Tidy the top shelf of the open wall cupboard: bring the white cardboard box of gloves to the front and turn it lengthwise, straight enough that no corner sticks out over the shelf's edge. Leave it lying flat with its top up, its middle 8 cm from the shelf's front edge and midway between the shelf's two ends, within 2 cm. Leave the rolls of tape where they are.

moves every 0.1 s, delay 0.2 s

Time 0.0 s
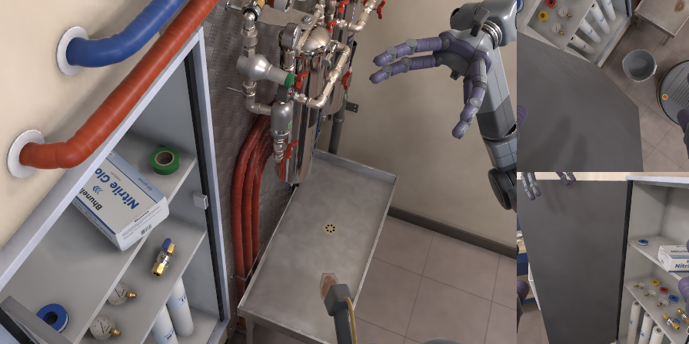C552 R570661414428507431430496572151t522413676i522587676m478587676r478413676e654753435 L511651292473590534596522518151t522588676i522412676m478412676r478588676e573650192

hold
R493503498501502499500
R482509496503504496500
R470514495505507494500
R461517493506510492500
R457520492507512491500
R455520493507513490500
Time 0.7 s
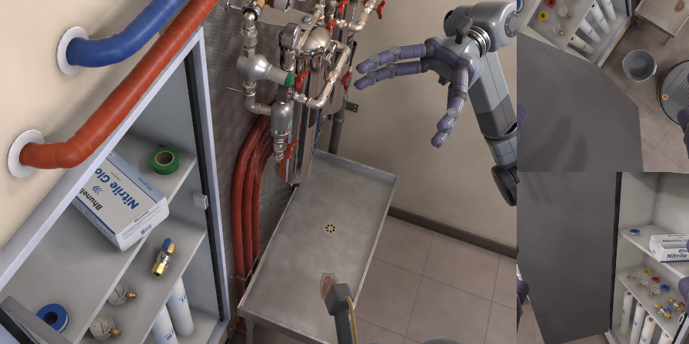C552 R558667412423518439437497578151t522413676i522587676m478587676r478413676e657748437 L511651292473590534596522518151t522588676i522412676m478412676r478588676e573650192

R455519494506514490500
R456518493505515491500
R461516494504513492500
R470511496503511494500
R475508497502510496500e492481505
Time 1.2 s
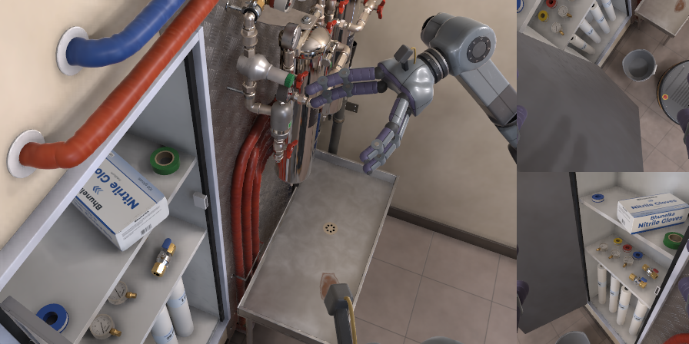C552 R534678409416538461457497590151t522413676i522587676m478587676r478413676e662729443 L511651292473590534596522518151t522588676i522412676m478412676r478588676e573650192

R476508497501509496500e475498503
R472509496501510495500e461503502
R467510494501512494500e459499502
R463510491501514494500e457495501
R461509489501516494500e452491498
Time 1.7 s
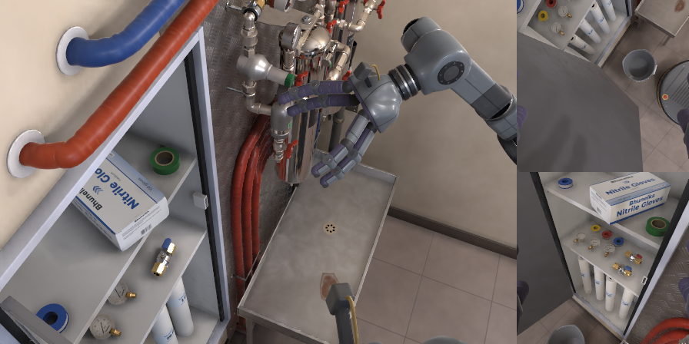C552 R519684408415548479475498597151t522413676i522587676m478587676r478413676e648725445 L511651292473590534596522518151t522588676i522412676m478412676r478588676e573650192

R459508488501517495500e448491494
R459507488501517496500
R458506487500518497500
R458504487500518498500
R458503486500518499500
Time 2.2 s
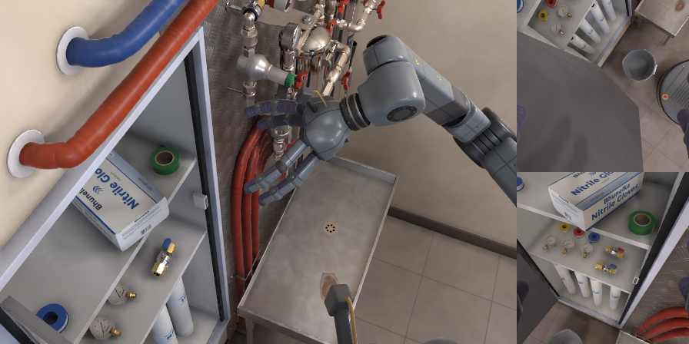C552 R497688403417556505506499600151t522413676i522587676m478587676r478413676e621720441 L511651292473590534596522518151t522588676i522412676m478412676r478588676e573650193

R459502485500518500500
R461502485500518500500
R463502485500518500500
R465503484500518501500
R467504482500518501500e464479468
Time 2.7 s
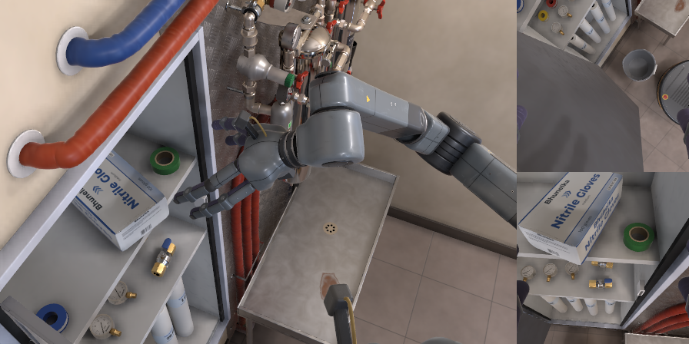C552 R475690396425558532538499592151t522413676i522587676m478587676r478413676e596711428 L511651292473590534596522518151t522588676i522412676m478412676r478588676e573650193

R468504481500518501500e468468467
R470504480500518501500e471463464
R473504480500515501500e476465464
R476505480500509501500e482471468
R480503482500504501500e488475474
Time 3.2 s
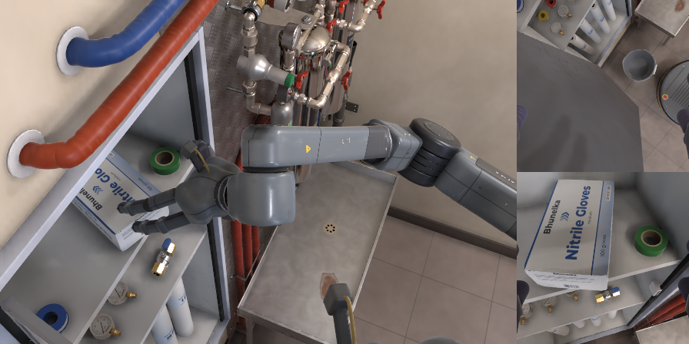C552 R458693386438557554566500575151t522413676i522587676m478587676r478413676e579695409 L511651292473590534596522518151t522588676i522412676m478412676r478588676e573650192

R484502486e491484480
R490501491500500500500e494494487
Re498498495
hold
hold
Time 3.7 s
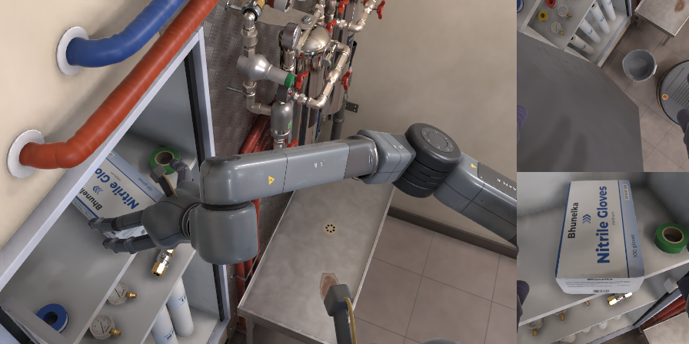C552 R451694380441557557569499572151t522413676i522587676m478587676r478413676e575688399 L511651292473590534596522518151t522588676i522412676m478412676r478588676e573650192

R500500500
R499507501t500505500i500495500m500495500r500505500
R498519503
R494529507500501500500
R488532512t500503500i500496500m500496500r500504500
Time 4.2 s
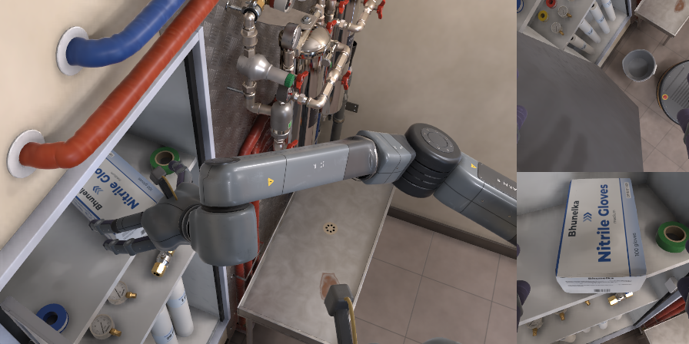C552 R450698381440557557569500572148t522417676i522583676m478583676r478417676e575689400 L511651292473590534596522518151t522588676i522412676m478412676r478588676e573650193

R485530515t500503500i500496500m500496500r500504500
R486524514t500503500
R489518511t500502501i500496501m500496501r500504501
R492512509t500508502i500486503m500486503r500514503
R495508506t500501500i500498500m500498500r500502500
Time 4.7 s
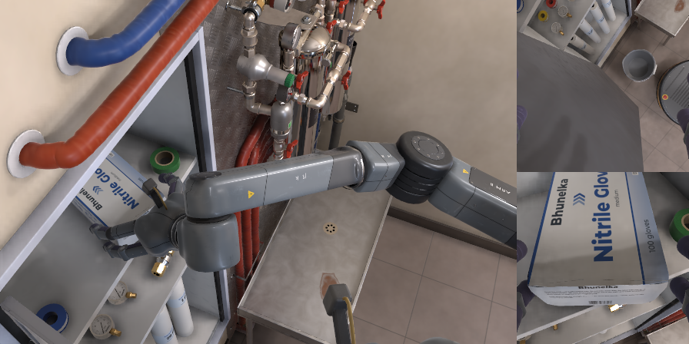C552 R443712387441557558570500572138t522421676i522578676m478578676r478422676e574696401 L511651292473590534596522518151t522588676i522412676m478412676r478588676e573650193

Rt500505501i500492501m500492501r500508501
Rt500496499i500508498m500508498r500493498
Rt500497499
Rr500492498
Rr500497499
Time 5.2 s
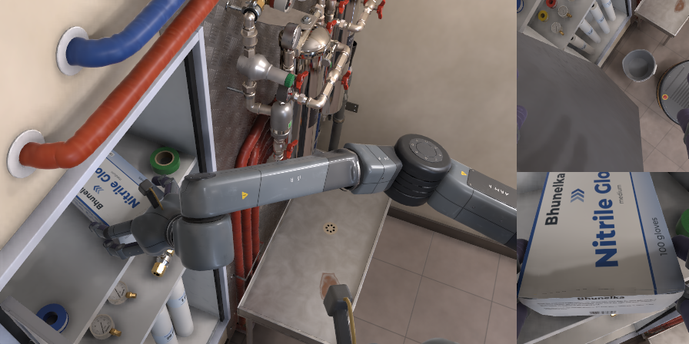C552 R442714389441557557569500572134t522423677i522575677m478575677r478424677e573697401 L511651292473590534596522518151t522588676i522412676m478412676r478588676e573650193

Rt500507500i500497500m500497500r500504500
R499500501t500508500i500496500m500496500r500505500
R498500502t500506500r500505500
Ri500496500m500496500r500505500
Rt500496500i500496500m500496500r500505500
Rr500505500
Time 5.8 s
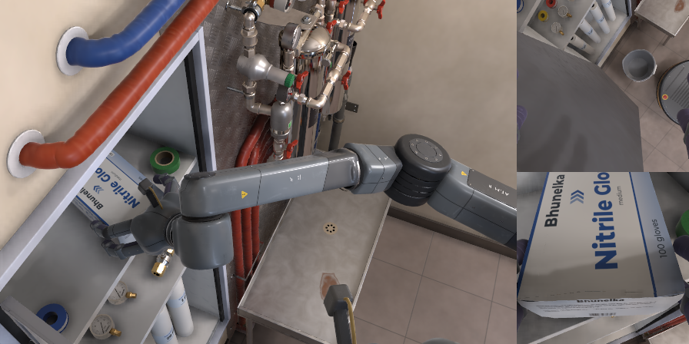C552 R441714389441557557569500572127t522428676i522574676m478574676r478426676e573697400 L511651292473590534596522518151t522588676i522412676m478412676r478588676e573650193

Ri500496500m500496500r500505500
Ri500496500m500496500r500500501
R501499500i500496500m500496500r500499501
R505499498500495500500i500496500m500501500
R510500496500490500500i500496500r500499500
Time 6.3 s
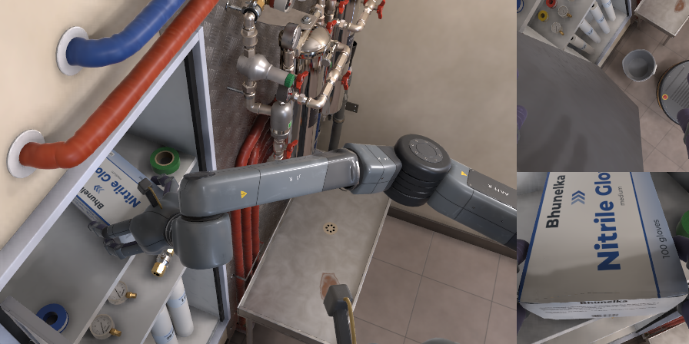C552 R442714389441557557569500572126t522424676i522569676m478569676r478429676e573697401 L511651292473590534596522518151t522588676i522412676m478412676r478588676e573650193

R514500497500486500500t500506500m500496500r500504500
R516499497499483500500t500509501i500492501m500490501r500510501
R516500497499481500500t500512501i500486501m500485501r500517502
R515500496500480500500r500515502
R512499496500481500500
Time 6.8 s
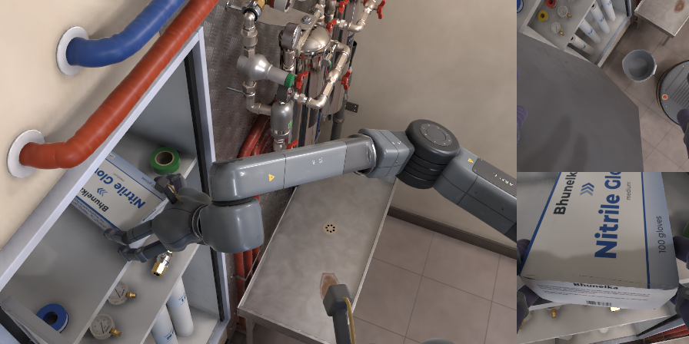C552 R448714387427556539548500588119t522430677i522568676m478566676r478428676e584701416 L511651292473590534596522518151t522588676i522412676m478412676r478588676e573651193

R510499497500481499500i500485501
R508499498500481499500
R507500500499481500500
R506500500499480500500
R504500501500480500500
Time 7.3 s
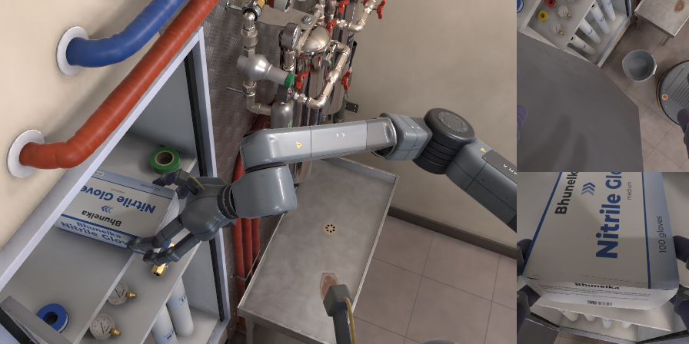C552 R453714385418557512514500599118t522431677i522568676m478565676r478430676e596707428 L511651292473590534596522518151t522588676i522412676m478412676r478588676e573651192

R501500501500481500500
R499499501499481500500
R498499500499480500500
R497499501500481501500
R495500501500481501500
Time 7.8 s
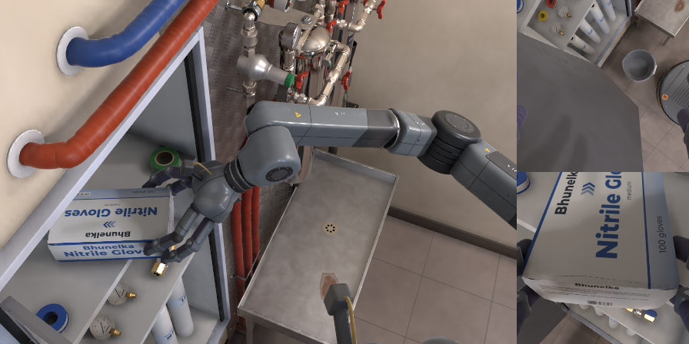C552 R454714384420557482478500597118t522431676i522568676m478565676r478430676e600713431 L511651292473590534596522518151t522588676i522412676m478412676r478588676e573650192

R493500502500481500500
R492499501499482500500
R493499500499484500500 L500500499
R494500499500487500500
R495500499500491500500
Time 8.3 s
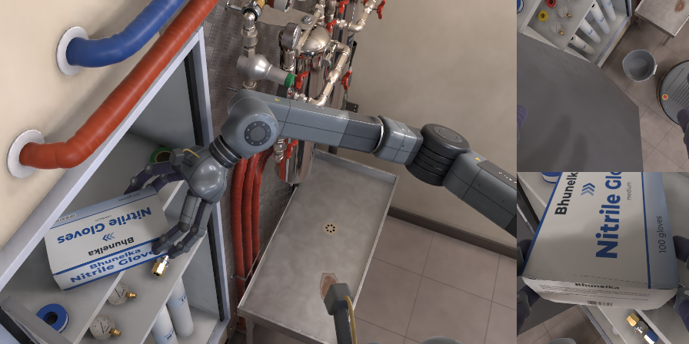C552 R450714384430557456447500585118t522431676i522568676m478565676r478430676e594718426 L511651292473590534596522518151t522588676i522412676m478412676r478588676e573650193

R497499499500495500500
hold
hold
hold
hold
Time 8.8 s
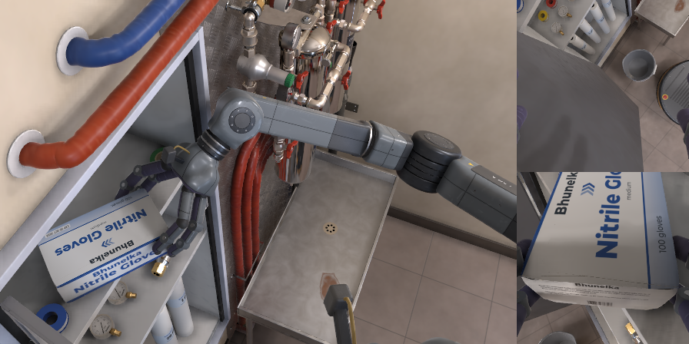C552 R449714384434557450439500580118t522431676i522568676m478565676r478430676e590718423 L511651292473590534596522518151t522588676i522412676m478412676r478588676e573650192

hold
R501499501
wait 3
R504499500500499500500
R507499499500498500500
R508499499499498500500
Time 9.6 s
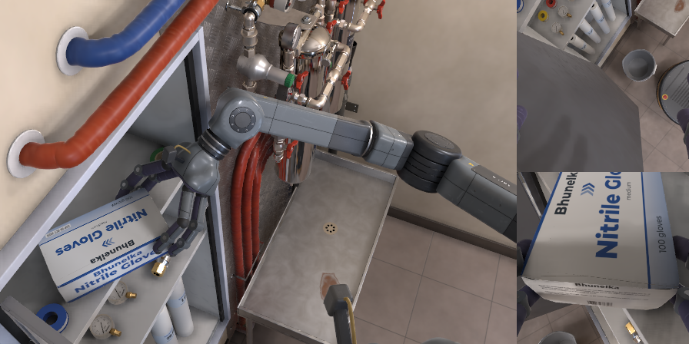C552 R449714384435557450439500579118t522431676i522568676m478565676r478430676e590718423 L511651292473590534596522518151t522588676i522412676m478412676r478588676e573650192

R508498499499498500500
R505498499500498500500
R502499499
hold
hold
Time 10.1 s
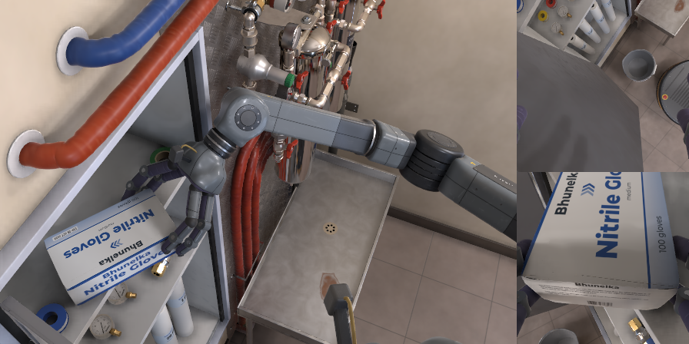C552 R452714383436557448437500578118t522431676i522568676m478565676r478430676e592719424 L511651292473590534596522518151t522588676i522412676m478412676r478588676e573650193

R500498500t500504501i500489501m500491501r500509501
R501497500t500501500i500496500m500497500r500503500
Rt500499500i500501500m500501500r500499500
R501497500500501500500t500498500i500502500m500502500r500498500
R504489501500505500500t500497500i500503500m500503500r500497500
R508480501500511500500t500496500i500504500m500504500r500496500
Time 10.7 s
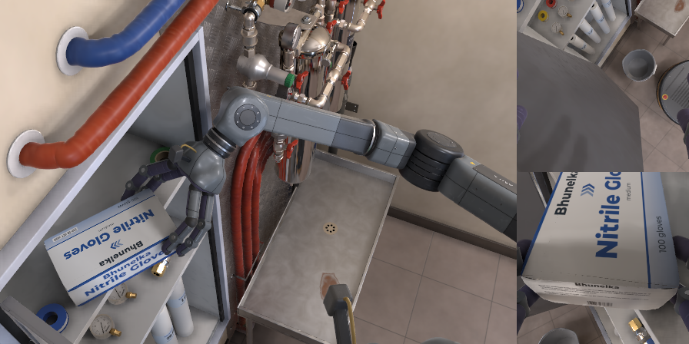C552 R452714383436557448437500577121t522429676i522569676m478567676r478428676e592718424 L511651292473590534596522518151t522588676i522412676m478412676r478588676e573650192

R513477500500515500500t500491500i500510500m500512500r500491500
R516480498500517500500r500494500
R519487495500518500500m500508500
R520494490500519500500
R522499479500519500500
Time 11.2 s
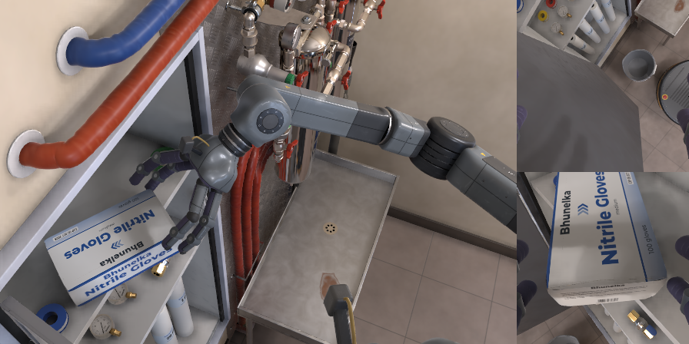C552 R458704384425557465458500591141t522420676i522579676m478579676r478420676e601712431 L511651292473590534596522518151t522588676i522412676m478412676r478588676e573650192

R524503469500518499500
R524508461500518499500
R521511457500518499500
R514515454500518499500
R506518455500519499500
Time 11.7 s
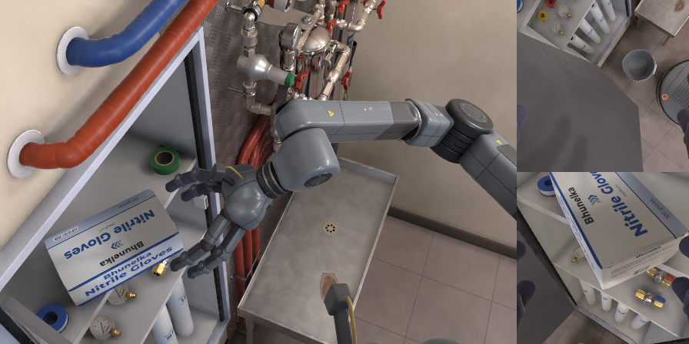C552 R470705370417556494492499600142t522419676i522580676m478581676r478420676e603705433 L511651292473590534596522518151t522588676i522412676m478412676r478588676e573650193

R494519457500518499500
R483516461500517500500
R474510475500514500500
R469504492500510500500
R471501506500507500500
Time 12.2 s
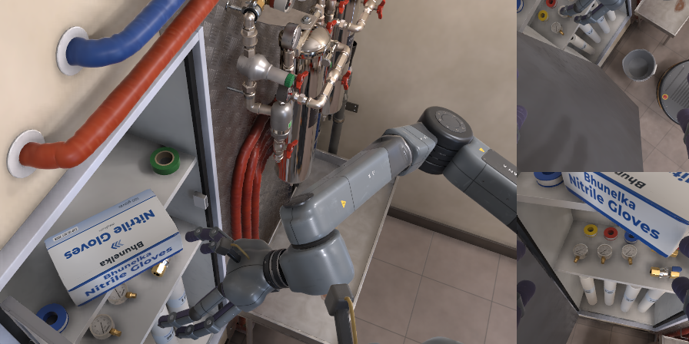C552 R468714348420556520525500597142t522419676i522580676m478581676r478420676e583698415 L511651292473590534596522518151t522588676i522412676m478412676r478588676e573650193

R476500514499506500500
R480499521499504500500
R483500524500503500500i500501500
R487501526500502500500
R489501526500502500500
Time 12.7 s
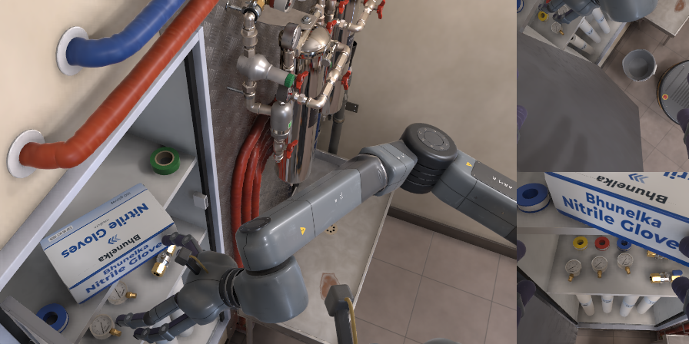C552 R455714354423557530537500593142t522419676i522580676m478581676r478420676e578698408 L511651292473590534596522518151t522588676i522412676m478412676r478588676e573650192

R489500527
R489500527
R489500524
R489500521500501500500
R491500516
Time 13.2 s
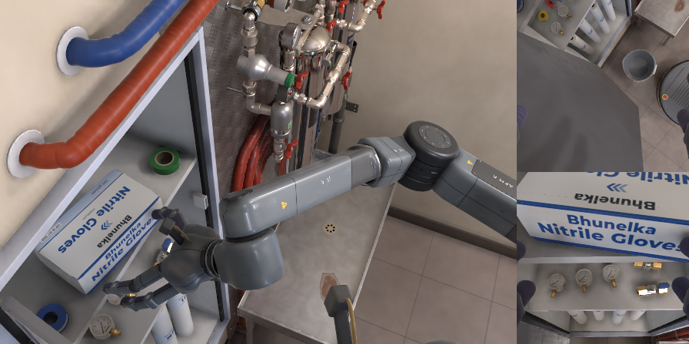C552 R448715368424557533539500592142t522419676i522581676m478581676r478420676e580699411 L511651292473590534596522518151t522588676i522412676m478412676r478588676e573650192

R494500512
R497500507
hold
hold
hold
